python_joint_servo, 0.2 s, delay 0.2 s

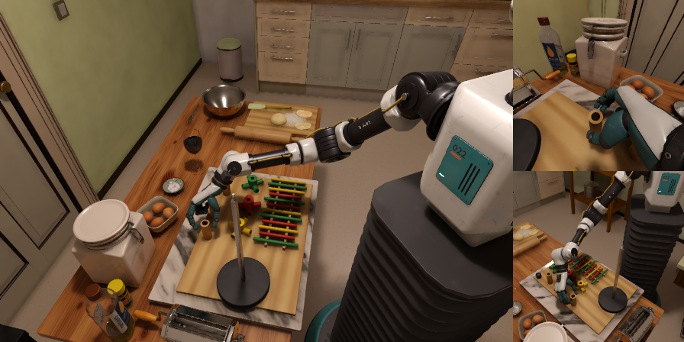R joints 11 36 72 67 -46 5, 510 -419 841, 17 54 -82, 95 -30 0, 46, tips 15 17 124, 24 77 125, 6 77 125, -10 40 66, -22 39 59. Torso joints 432. Base. Camera 573 282 1712, -24 -69 -69, -93 36 -3
arm.servo_j([0.193, 0.636, 1.262, 1.169, -0.804, 0.096])
arm.gripper.move(0.046)
arm.move_thumb(0.015, 0.017, 0.124)
arm.move_index(0.024, 0.077, 0.125)
arm.move_middle(0.006, 0.077, 0.125)
arm.move_ring(-0.010, 0.040, 0.066)
arm.move_little(-0.022, 0.039, 0.059)
torso.move(0.432)
base.move(0.000, 0.000, 0.000)

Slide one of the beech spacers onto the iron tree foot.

arm.servo_j([0.200, 0.630, 1.237, 1.181, -0.799, 0.071])
arm.gripper.move(0.040)
arm.move_thumb(0.015, 0.022, 0.124)
arm.move_index(0.024, 0.072, 0.125)
arm.move_middle(0.006, 0.073, 0.125)
arm.move_little(-0.021, 0.039, 0.059)
